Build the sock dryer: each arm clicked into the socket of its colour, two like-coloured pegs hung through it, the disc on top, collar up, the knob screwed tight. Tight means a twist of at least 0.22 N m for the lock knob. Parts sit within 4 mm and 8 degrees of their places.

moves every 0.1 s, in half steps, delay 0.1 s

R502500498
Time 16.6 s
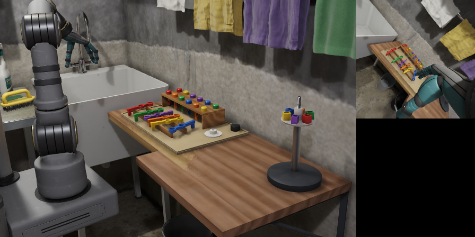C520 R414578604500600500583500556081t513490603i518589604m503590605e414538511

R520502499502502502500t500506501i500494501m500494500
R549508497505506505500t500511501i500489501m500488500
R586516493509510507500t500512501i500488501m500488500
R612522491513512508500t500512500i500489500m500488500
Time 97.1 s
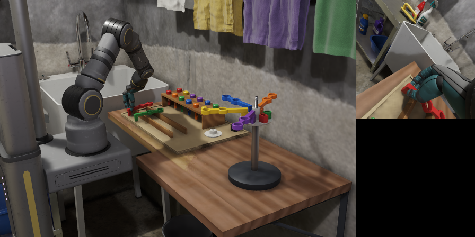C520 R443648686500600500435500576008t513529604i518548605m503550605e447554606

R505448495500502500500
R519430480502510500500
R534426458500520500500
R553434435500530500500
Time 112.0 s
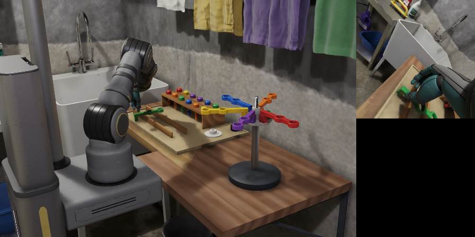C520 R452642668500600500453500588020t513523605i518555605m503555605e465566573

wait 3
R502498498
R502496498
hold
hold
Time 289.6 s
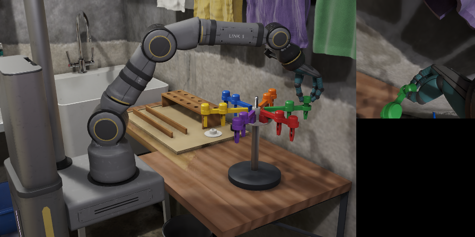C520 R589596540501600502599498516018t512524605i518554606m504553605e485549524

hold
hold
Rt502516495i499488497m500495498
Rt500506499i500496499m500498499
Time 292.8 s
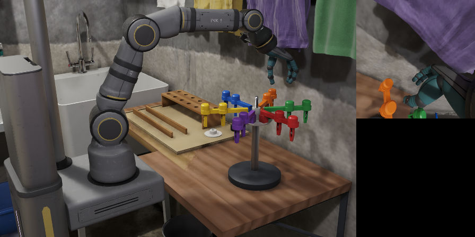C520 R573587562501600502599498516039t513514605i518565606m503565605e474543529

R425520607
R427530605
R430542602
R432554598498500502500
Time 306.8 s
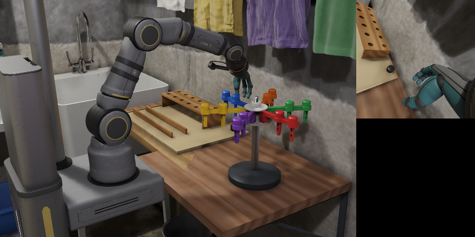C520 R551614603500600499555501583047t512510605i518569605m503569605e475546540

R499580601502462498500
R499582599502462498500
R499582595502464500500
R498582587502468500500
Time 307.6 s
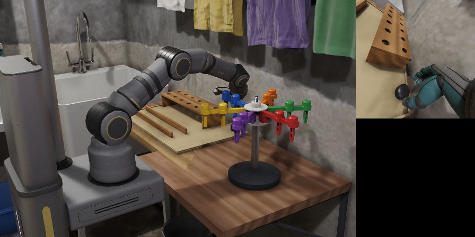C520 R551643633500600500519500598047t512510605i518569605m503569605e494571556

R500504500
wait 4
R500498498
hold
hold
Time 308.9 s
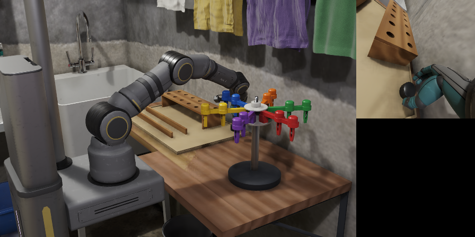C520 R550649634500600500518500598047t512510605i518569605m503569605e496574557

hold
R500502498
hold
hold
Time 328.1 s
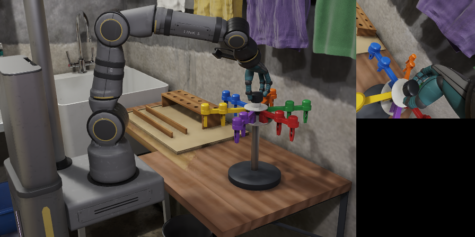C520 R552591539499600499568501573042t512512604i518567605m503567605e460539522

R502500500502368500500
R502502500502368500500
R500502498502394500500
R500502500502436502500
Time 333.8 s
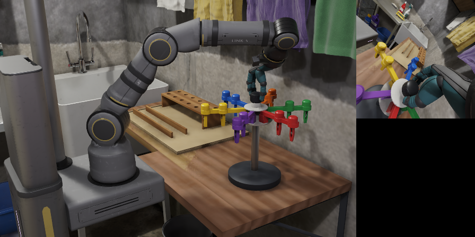C520 R553592539500600500467499594042t513512605i518566606m504566605e487551519

hold
R500500500500504500500t500505500i500495500m500495500
R500502500500510500500
R500502500500518500500t500505500i500494500m500495500
R500500500498532500500t500505500i500494500m500495500
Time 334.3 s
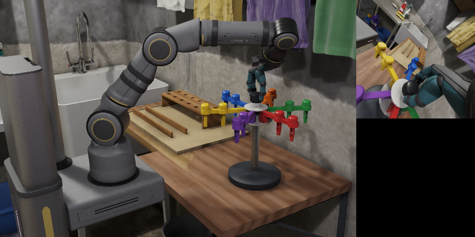C520 R553592539500600500469499595035t513515605i518563606m504563605e486550519

R500498500498564500500t500500499i500494500m500495500
R500498500500596500500t500499500i500499500m500495500
R500500500500620500500t501505499i500496499m500499500
R500500498500628500500t502515498i499492498m500499499
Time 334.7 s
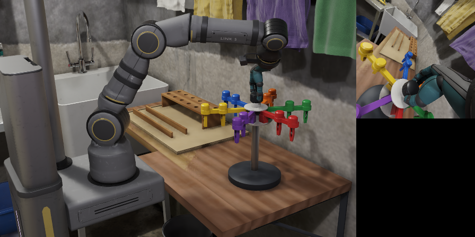C520 R553592539499600500503500600031t512515605i518560606m504558605e478545520

R500500498500630500500t503522495i499487497m500496498
R500498498500628500500t503523494i499486496m500494498
R500498500498624500500i499485496m500493498
R500498500498620500500i499484495
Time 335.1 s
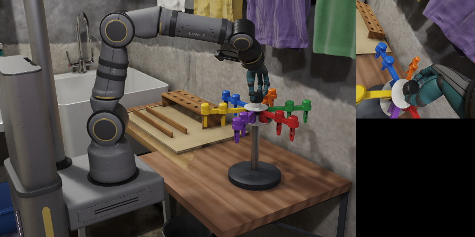C520 R553592539499600500573501569028t512518604i518559606m503558605e459539522

R500498500498618498500
R500500502498618498500
R500498502498620500500
R502498500498624500500
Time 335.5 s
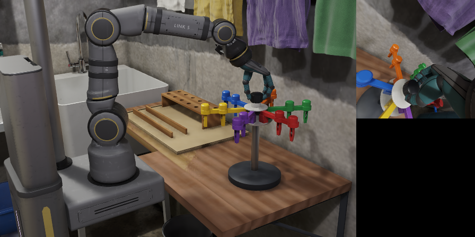C520 R552592539498600500600502503028t511519604i518560606m503558605e450538524

R502498500496630499500
R502498500496632497500
R502498500496632499500
R502498500498630500500
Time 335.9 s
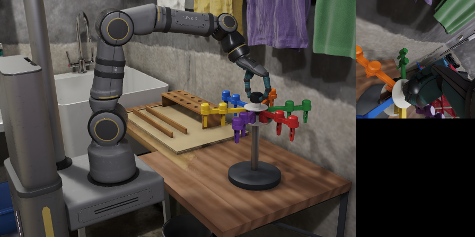C520 R553592539499600501567501425028t512519604i518560605m503558605e463540527

R502498500496604501500e596536519
R500498500496560501500
R500498500498524502500
hold
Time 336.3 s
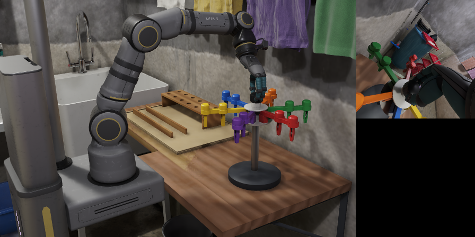C520 R553592539500600500519500402028t511519604i517560605m503558605e475544529

Rt503514497i500488497m500495498
hold
hold
R500498500500488500500t502511498i499491498m501497499
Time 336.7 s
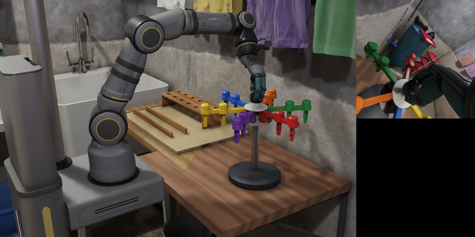C520 R553592539499600500517500401028t512518604i518560606m503558605e476544529

R500498500500472500500t501503500i500498500m500499500
R502498500500436500500t500499500i500501500m500501500
R502498500502402500500t499499500i500501500m500502500
R500498500502380500500t499499500i500502500m500502500
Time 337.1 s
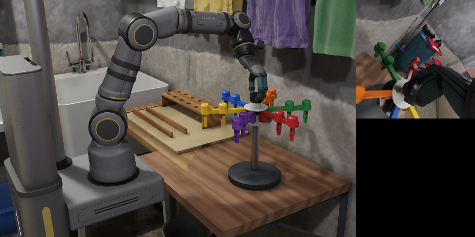C520 R553592539499600500540500408031t512517605i518561606m503559605e471542528

R498498500502372500500t499498500i500502500m500502500
R500500500500372498500t500494500i500506500m500506500
R502500500500374498500t500495500m500506500
R502498498500378498500t501497500
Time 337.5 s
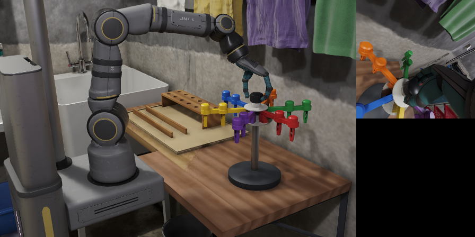C520 R552592539498600500593502462039t512513605i518566606m503564606e454538525

R504496497502382498500i500500499m501501500
R504496497502382498500
R504498499502380498500i500499500
R504498501502374498500
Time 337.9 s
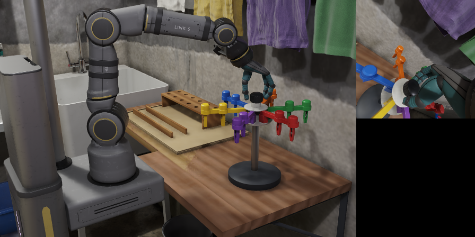C520 R552592539498600500594502533043t512512605i518567605m504567606e451538523

R504498503502370498500
R504498501502368498500
R504500501502368498500
R502502500502368500500
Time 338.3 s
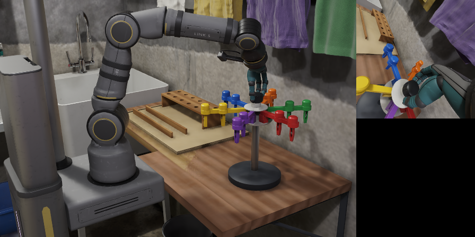C520 R552592539499600499544501590043t512512605i518566606m504567606e464540522

R502502500502368500500
R500502500502392500500
R500500498502436500500
hold
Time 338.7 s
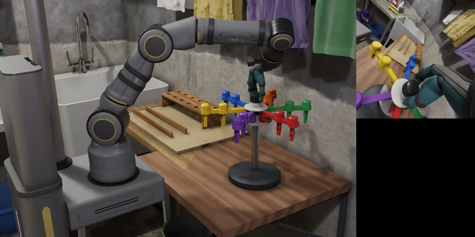C520 R553592539500600500472500596043t512512605i518566606m504567606e484549519

hold
hold
hold
R502500502500504500500t500505500i500495500m500495500
R502502502500508500500
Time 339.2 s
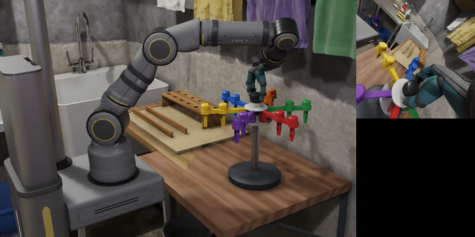C520 R553592539500600500467500594042t512512605i518566606m504566606e487551519

R500502502500518500500t500505500i500494500m500494500
R500500500500532500500t500505500i500494500m500494500
R500498500500564500500t500500499i500494500m500494500
R500498500500598500500t501500500i500499500m500494500
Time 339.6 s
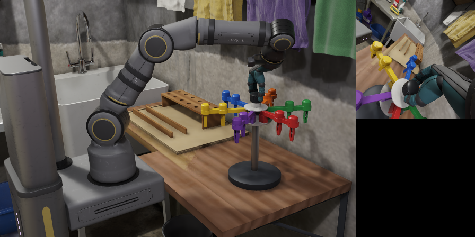C520 R553592539500600500480500598031t512516605i518560606m504559606e484549519

R500498500498620500500t501507499i499496499m500499499
R500498498500628500500t502516497i499491497m500498498
R500500498500630500500t503523494i499487496m500495497
R500498498500630500500t503523494i499486496m500493498
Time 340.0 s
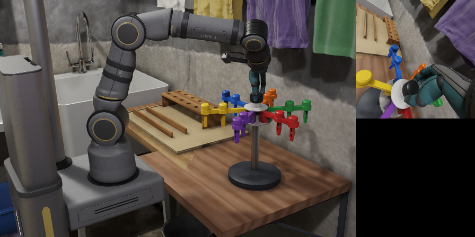C520 R553592539499600500549501587029t511517604i518559605m504558605e468541521

R500498500500626500500
R500498500498620498500
R500498502498616498500
R500498502498614500500t503520495i499485496
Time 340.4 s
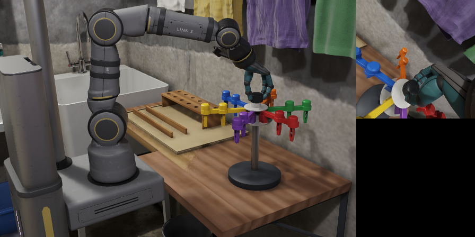C520 R553592539498600500596501529028t511519604i518560605m503558605e452538523

R500498502498616500500
R500498502498622500500
R502498502496628497500
R502498500496630497500
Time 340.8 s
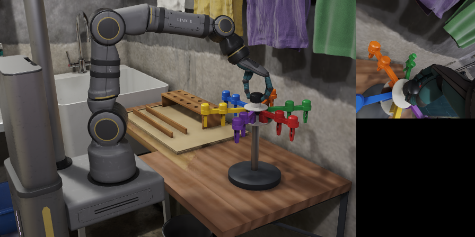C520 R552592539498600501591502459028t511519604i517560606m503558606e452538525

R502498500496632497500
R502498500498632500500e616536520
R502498502498608500500
R500498500498564502500
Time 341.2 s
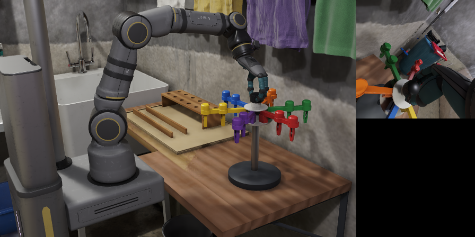C520 R553592539500600501535501406028t511518604i517560605m503558606e468541528

R500498502498526502500
hold
Rt504517496i500487497m500494498
Rt504519495i500485496m500493497
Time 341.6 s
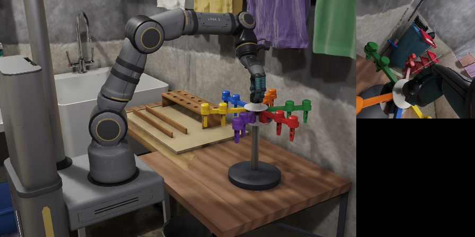C520 R553592539500600500517500401028t511518604i517560605m503558606e476544529

R502498500500494500500t502510498i500492498m500497499
R502498500500484500500t499500500i499500500m501500500
R502498500500456500500t500499500i499501500m500501500
R502498500502418500500t499499500i500501500m500502500
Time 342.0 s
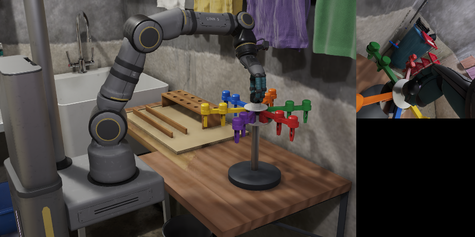C520 R553592539500600500522500403030t511517605i517561606m503559606e475544529

R500498500502388500500t500498500i500502500m500502500
R498498500500374500500t500497500i500503500m500502500
R498498500500372500500t501495500i500506500m501507500
R500500500500372500500
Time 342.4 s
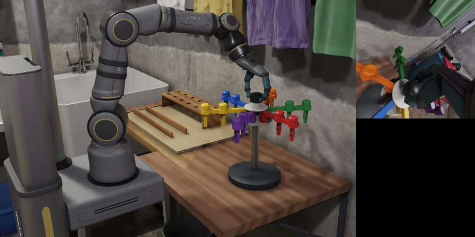C520 R552592539499600500578501437036t511515605i517564606m503562606e460539526

R502498498502376498500t501498500i500502500m500504500
R504496497502380498500
R504496497502382498500
R504498499500380498500
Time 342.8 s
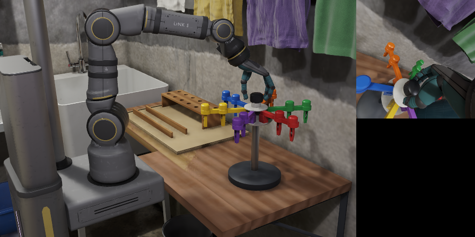C520 R552592539498600500600502507043t512512605i517567606m503567606e450538524

R504498499502378498500
R504498501502372498500
R504498501502370498500
R504500501502368498500
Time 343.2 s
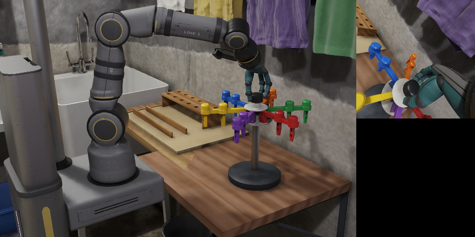C520 R552592539498600499568502573043t512512605i517567606m503567606e458538522

R502500500502368498500
R502502500504368501500
R502502498502376500500
R500502498502414502500
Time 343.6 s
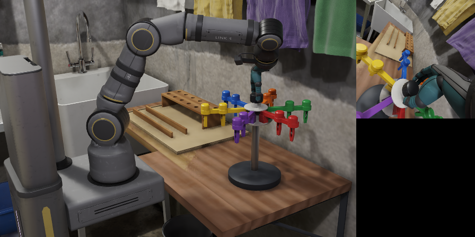C520 R553592539500600500495500600043t512512605i517567606m503567606e477545520

R500500498502456500500
hold
R500498500500498500500
hold
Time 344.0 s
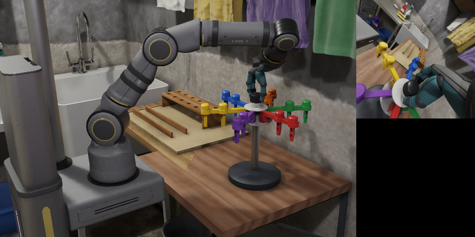C520 R553592539500600501467499594043t512512605i517567606m503567606e487551519

hold
R500500502500502500500t501504500i500497500m500496500
R499502504500504500500t501506500i500495500m500494500
R499500504500510500500i500494500m500494500
R500500502500516500500t500505500i500493500m500494500
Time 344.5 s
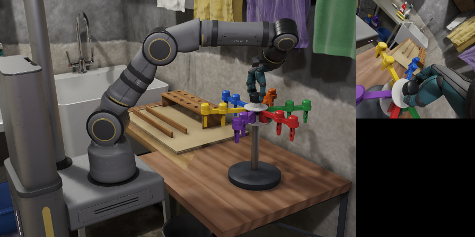C520 R553592539500600500468499595035t513516605i517564606m503563606e487551519

R500498500500526500500t500499500i500493500m500494500
R500500500500536500500i500498500m500493500
R500506500500542500500t501501499i500497499m500498499
R500510498498548500500t502521495i500486496m501494497
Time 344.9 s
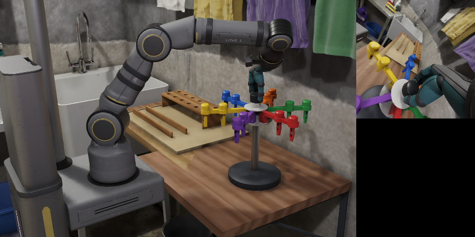C520 R553592539500600500485500599031t512515605i517559606m503557606e483548519

R502510498498566500500t505538486i499476491m501489495
R502506498498584500500t507547476i499468485m501484493
R500506498500598500500
R500506500500604500500
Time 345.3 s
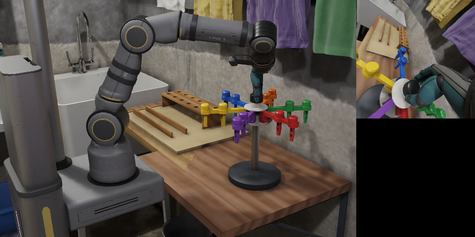C520 R553593539500600500526500596026t511519604i517558605m504556605e473543520

R500506500500604502500
R500506500500604502500m500484493
R500506500500604500500
R500506500500598500500
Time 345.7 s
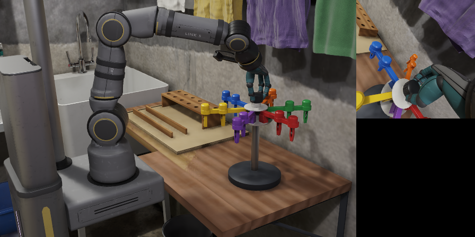C520 R553593539499600500579501562026t510519604i518558605m503557605e458538522

R500504500500568500500
R502504500500536500500
hold
hold
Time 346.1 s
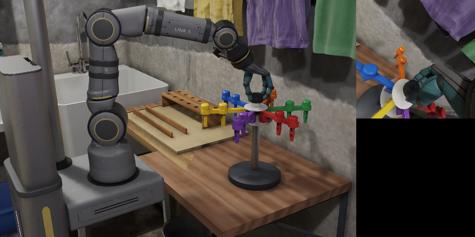C520 R553593539500600501596500528026t510519604i518558605m502556605e451538523

hold
R500506500498538502500
R500506500497576504500t510544476i499468484
R498506502498606502500
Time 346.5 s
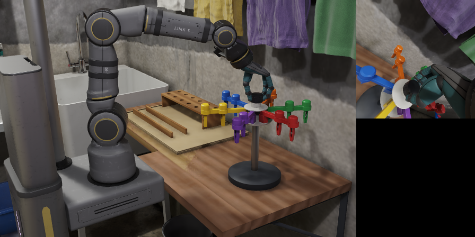C520 R553593539499600500599501516026t510519604i518558605m502556605e451538523

R500506502498618502500
R500504502498604498500
R502504502498568498500
hold
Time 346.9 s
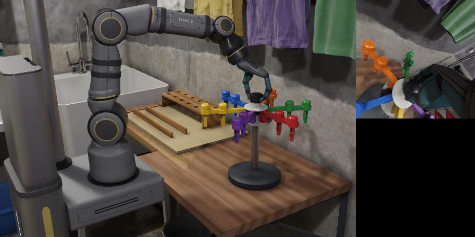C520 R553593539499600500589501454025t513519604i518558605m502556605e453538525

R502504502
hold
hold
R502506502500546502500
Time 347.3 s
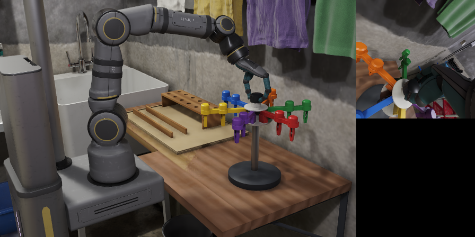C520 R553593539500600500585500447025t513519604i518558605m502556605e455538525

R502506502500592502500
R502504502500626502500t505543476i499467484m502485494
R501504504498628500500
R501504504496592499500
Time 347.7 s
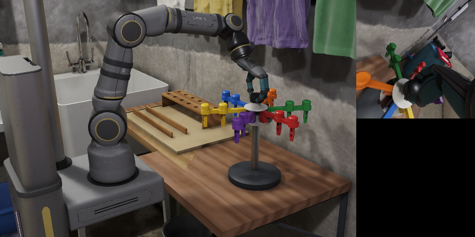C520 R552593539500600501546501411025t513519604i518558605m502556605e465540527

hold
R502504502500516502500
hold
hold
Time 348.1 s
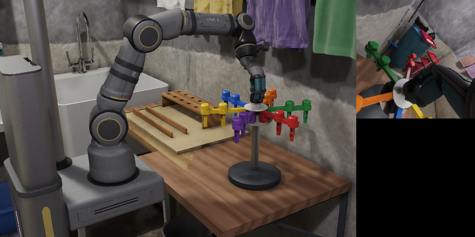C520 R552593539500600500517500402025t512519604i518558605m503556605e475544530

R502498502500496500500t504535485i499474490m501488495
R502494502500490500500t501513497i499491498m500496499
R502494502500484500500t500499500i501500500m500501500
R500494500500480500500t499499500i503500500
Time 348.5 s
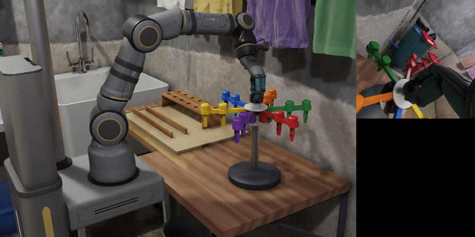C520 R553593539500600500520500402028t513519604i516560606m502557606e474544530

R500496500500472500500t499499500i501501500m501501500
R502496500500458500500t500498500i501501500m500502500
R502498500500430502500t500495499i501504499m500505499
R500498500502402502500t500493500i501508499m501509499
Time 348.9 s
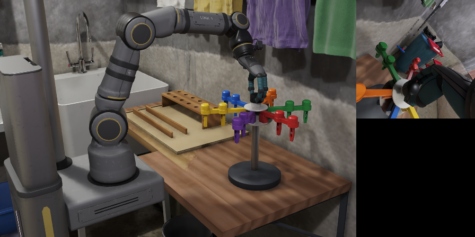C520 R553592539500600500540500408033t513516604i518562606m502560606e470542529

R498500500502384500500t500496500i500506500m501509499
R498500498502378500500i499502500m501504500
R500500498500378498500i499499500m500500501
R503498496500380498500t500501500i500498500m500498500
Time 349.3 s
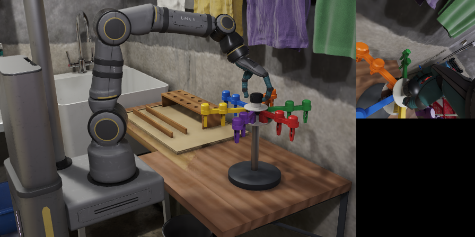C520 R552593539498600500589502455045t512511604i518568605m504568605e455538525

R504498497502382498500
R504498497502384498500m500499500
R504498499502382498500
R504498501500378498500
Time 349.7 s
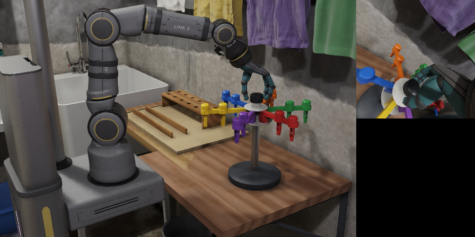C520 R552593539498600500597502525042t513512604i518566605m503567605e450538523

R504498501502376498500
R504498501502374498500
R504498503502374498500e603526484
R504500501502374498500
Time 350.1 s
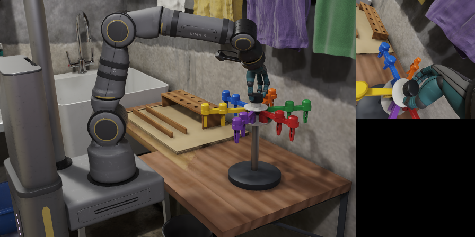C520 R552592539499600499554501584042t513512604i518566605m503566605e462539522

R502500498504374501500
R502502500502376500500
R500502500502406500500
R500500500502448500500
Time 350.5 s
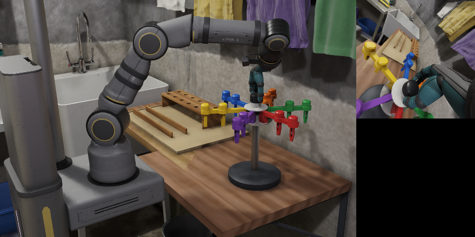C520 R553592539500600500481500598042t513512604i518566605m503566605e481547519

hold
R500498500500496500500
R500500500
Rt500501500i500499500m500499500
Rt500505500i500495500m500495500
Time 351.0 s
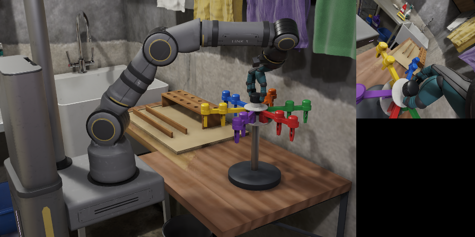C520 R553592539500600500467500594042t513512604i518566605m503566605e487551519

R502502502500504500500m500495500
R502502502500508500500t500504500i500495500m500495500
R500500502500512502500t500504500i500495500m500495500
R500500500500522500500i500495500m500495500
